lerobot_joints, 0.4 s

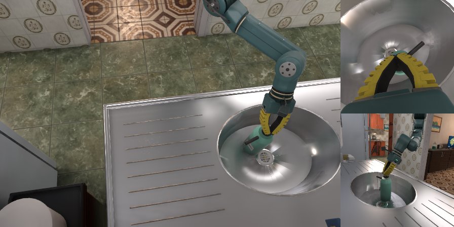R joints -20 -7 65 28 -24 -67 -125, 516 38 40, 44 -24 -87, -48 -88 0, 0. Torso joints 361. Base. Camera 625 -429 787, -38 25 -89, 48 88 4
{"j1.pos": -20.2, "j2.pos": -7.3, "j3.pos": 65.2, "j4.pos": 27.9, "j5.pos": -24.2, "j6.pos": -67.1, "j7.pos": -125.2, "grip.pos": 0, "t1.pos": 361.4, "forward.pos": 0.0, "left.pos": 0.0, "turn_left.pos": 0.0}

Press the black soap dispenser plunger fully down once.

{"j1.pos": -20.2, "j2.pos": -6.9, "j3.pos": 63.5, "j4.pos": 27.3, "j5.pos": -24.5, "j6.pos": -65.2, "j7.pos": -124.3, "grip.pos": 0, "t1.pos": 361.0, "forward.pos": -0.1, "left.pos": -0.2, "turn_left.pos": 0.0}
